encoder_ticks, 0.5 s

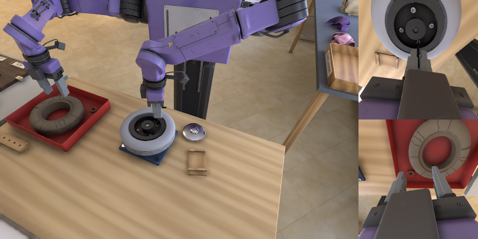R joints 124 87 60 112 -49 -114 62, 430 -420 171, 0 0 -100, 0 -100 0, 56. L joints 118 6 64 96 -40 -79 24, 425 -48 143, 0 0 -100, -97 -25 0, 8. Torso joints 713. Base. Camera 888 120 637, -67 -13 -73, -21 98 2
3461,3033,2731,3321,1487,756,2756,56,3387,2120,2772,3145,1590,1151,2327,8,713,0,0,2048

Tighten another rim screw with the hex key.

3461,3032,2730,3320,1487,755,2756,56,3235,2169,2916,3129,1493,987,1587,0,713,0,0,2048
